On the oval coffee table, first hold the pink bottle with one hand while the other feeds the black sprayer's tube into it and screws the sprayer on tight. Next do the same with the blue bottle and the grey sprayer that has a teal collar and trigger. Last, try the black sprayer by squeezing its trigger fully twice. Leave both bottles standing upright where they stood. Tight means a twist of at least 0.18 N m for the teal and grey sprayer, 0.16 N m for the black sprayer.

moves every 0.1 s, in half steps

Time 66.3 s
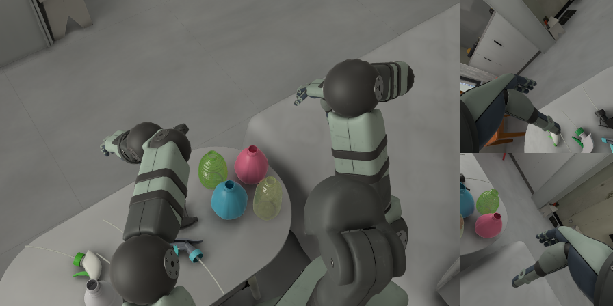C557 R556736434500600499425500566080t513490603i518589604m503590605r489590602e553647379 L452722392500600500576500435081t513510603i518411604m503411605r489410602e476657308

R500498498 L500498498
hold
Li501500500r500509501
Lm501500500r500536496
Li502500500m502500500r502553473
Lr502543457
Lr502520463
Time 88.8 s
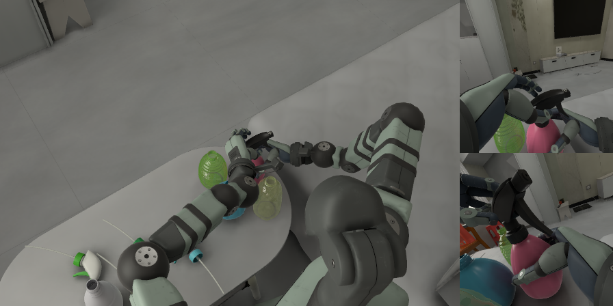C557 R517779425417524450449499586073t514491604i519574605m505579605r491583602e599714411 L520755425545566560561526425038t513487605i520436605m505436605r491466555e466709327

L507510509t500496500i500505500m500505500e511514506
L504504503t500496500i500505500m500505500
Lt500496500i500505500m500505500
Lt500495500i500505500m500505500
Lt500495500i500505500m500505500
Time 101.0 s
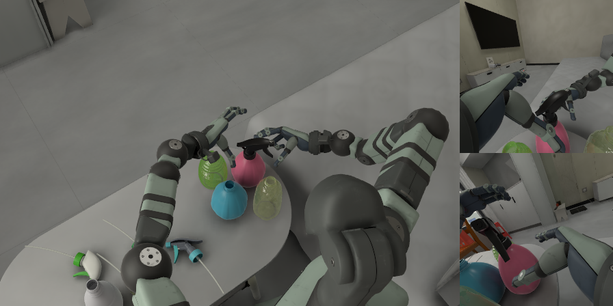C557 R529774432416524451449499586080t513489603i520586605m505589605r491534556e610712405 L513750424576565505483527405081t513531589i518390590m503389591r490389588e467713328

R492482513502498500500t500506501i500499500m500498500 L506486485t500499501i500502501m500501501r500502501
R481468532504492499500t500509501i500496500m500495500 L511468469t500496504i500505504m500505504r500505504
R468446554509486495500t500508501i500494500m500492500 L512446445t500492507i500508507m500508507r500508507
R460430567513482492500t500506500i500493499m500490500 L513432425t500490508i500510508m500510508r500510508
R450414565518478488500t500506500m500495500 L505422414t500491506i500508506m500510507r500505504
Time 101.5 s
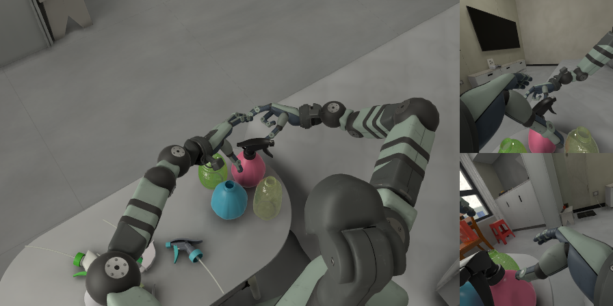C557 R522762444424532444439495579065t513500604i519576606m505580605r491534556e604707408 L515738411576565505483527405081t513522597i518399597m503399598r490399596e455703320

R446410551520472485500t500505500i501500499m500495500 L493420410i500506503m500505503r500506503
R441406516523466479500i501499500m500496500 L479424408t500497502r500504502
R443410477524464475500t500509500i500496500m500496500r500500499 L467426410t500498501i500507503m500503501
R450426438524462477500t500501500i500499500m500499500 L450432412t500506496i500499500m500501501r500501501
R461450409521460479500i500500499m500499500 L437442418t500502498i500500501m500501501e458476413
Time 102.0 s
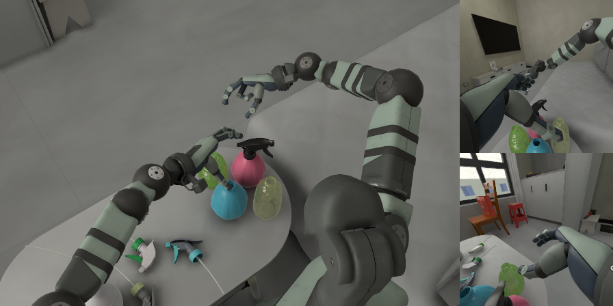C557 R508742440453557433416495554055t513507604i520574605m505575605r491534555e589687411 L505719388576565506483527405081t513520598i518405600m503404601r490403598e440687298

R469474392517460482500i500501500 L423458434t500497501i500498499m500499500e465492422
R472488385512460486500r500500501 L414474451t500483506i499508503m500505501
R474504385510460489500 L427492473t500501499i500501500m500501500
R474514385507458491500 L449502490t500502499
R474524387507456493500 L476504498t500493502i500504501m500503501
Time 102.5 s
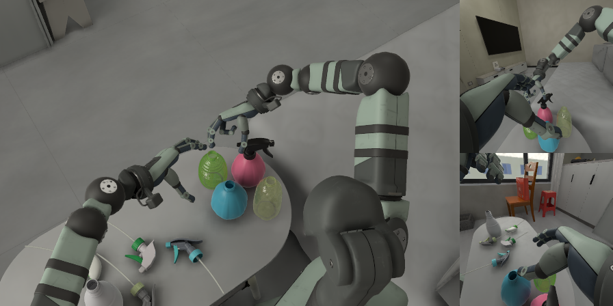C557 R503743409487568428402501518057t513505604i520575605m505575605r491534556e576670405 L488715380576565505483527405081t513516600i518406601m503405602r490403598e434687283

R470532388507456497500 Lt501475506i500513504m500508502
R465542394504456499500 L500500498t501468504i499517504m500510502
R462550399504454499500 Lt500509497i500494498m500496499
R459560407506452499500 Li500488497m500493499r499502501
R454568416508452501500 Lt499524495i501487496m500492498r499500500
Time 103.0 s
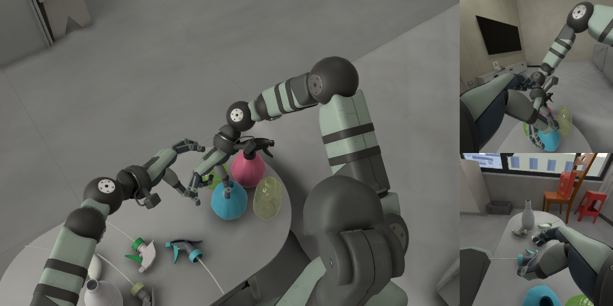C557 R494757383520572433403503475057t513505604i520575605m505575605r491534556e553671403 L487715380576565505483527405081t513510602i517408602m503406602r490404599e434687283

R446576429508454503500 Lt500511497
R442582443508456503500
R439588461508458501500 Li500499500
R441584475510464501500
R453566487508474501500
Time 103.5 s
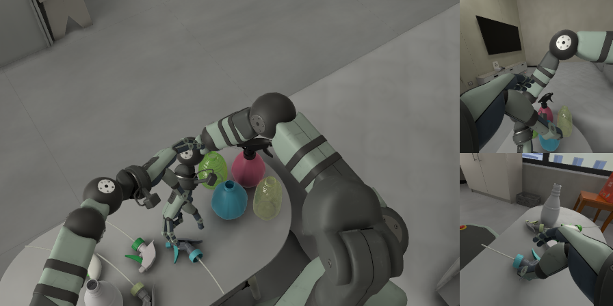C557 R479779372541576450420505440057t513505604i520575605m505575605r491534556e527692399 L487715380576565505483527405081t513517600i518404601m503404601r489403598e434687283

R469544493506484501500
R486520500
hold
R500498500500500500500
hold
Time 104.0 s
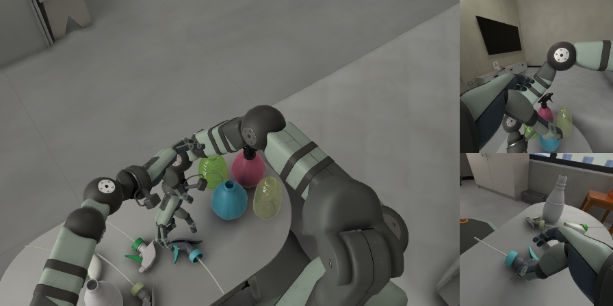C557 R476783371544577454423505437057t513505604i520575605m505575605r491534556e522700397 L487715380576565505483527405081t513517600i518405601m503404601r489403598e434687283

hold
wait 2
R502500500 L502498500
R504502503
hold
hold
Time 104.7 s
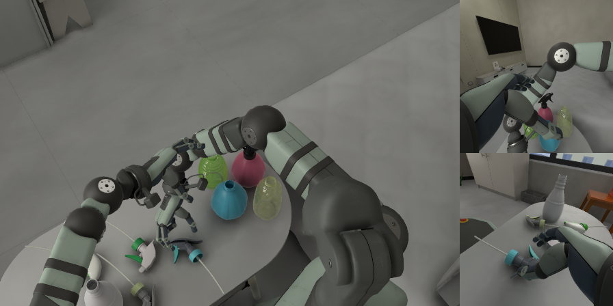C557 R476784372543577454423505437057t513505604i520575605m505575605r491534556e522700397 L487715380576565505483527405081t513517600i518405601m503404601r489403598e434687283

hold
R507506493t500504500i500497500m500496500
R516516486502498500500t500505500i500496500m500495500
R525526481502496500500t500505500i500496500m500495500
R528530478500496500500t500505500i500495500m500495500
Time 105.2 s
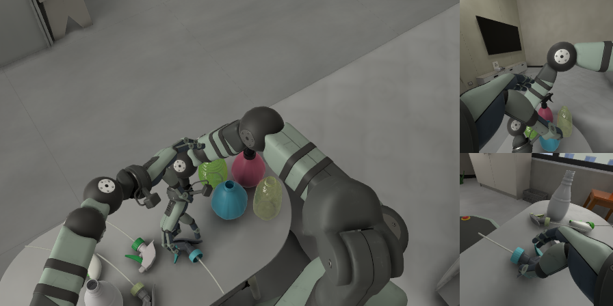C557 R480788369544578455424506435048t513509604i520571605m505570605r491534556e521700396 L487715380576565505483527405081t513517600i518405601m503404601r489403598e434687283

R526528477t500505500i500495500m500495500
R519524483500498500500i500495500m500495500
R512516490t500504500i500495500m500495500
R507510493t500504500i500495500m500495500
R505504497t500504500i500495500m500495500
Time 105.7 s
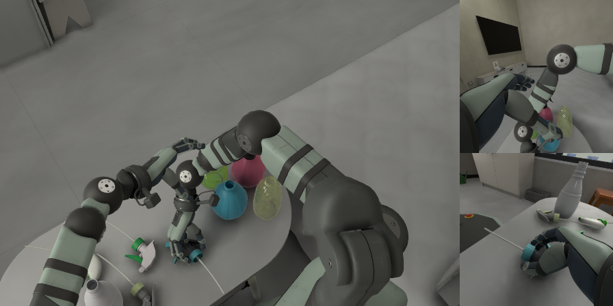C557 R484793366545577455425506435034t513516604i520563606m505562605r491534556e520702395 L487715380576565505483527405081t513517600i518405601m503404601r489403598e434687283

Rt500504500i500494500m500495500
Rt500504500i500494500m500495500
Rt500499500i500494500m500495500
Rt500505499i500497499m500498499r500500499
Rt501520495i499491497m500493497r500500498
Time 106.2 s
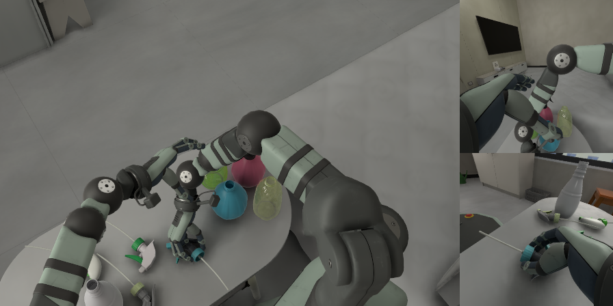C557 R484793366545577455425506435028t513517604i520557606m505557605r491534555e520702395 L487715380576565505483527405081t513517600i518405601m503404601r489403598e434687283

Rt503533488i498486495m499488494r500500497
Rt504534486i497483494m499486494
Rt504534486i497482494m499484493r500500498
Rt504533487i498481494r500500498
R500496500r500500498
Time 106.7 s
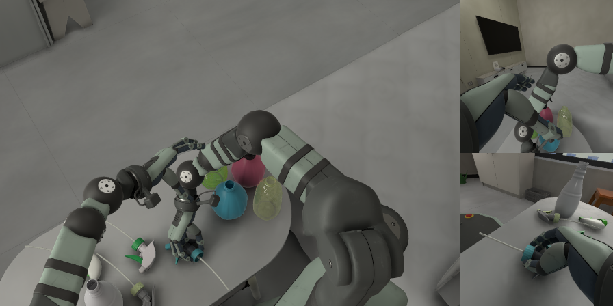C557 R484793366545577455425506435024t512520604i521558605m504557605r491534552e520702395 L487715380576565505483527405081t513517600i518405601m503404601r489403598e434687283

R495482503504498503500r500500498
R493464507507496509500
R492444513515492524500t506533486r500501498
R491430517523486538500
R493422519527482548500
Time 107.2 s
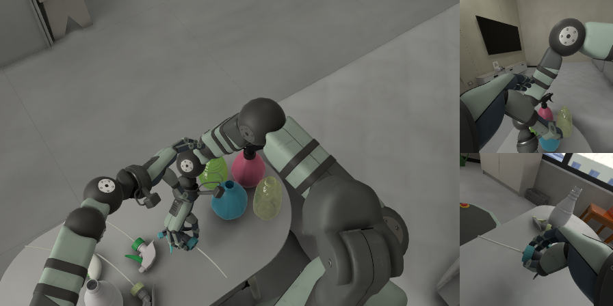C557 R481781370530590469429499429024t511520604i521557605m504557605r491535549e521687392 L487715380576565505483527405081t513517600i518405601m503404601r489403598e434687283

R499424522531482553500t507533486i496481493r500501498
R504426525533482553500 L500500500
R508426527533482553500 L500500502500496500500
R510426528531480553500 L495504507499486496500
R514428530531480553500 L490512513497474490500
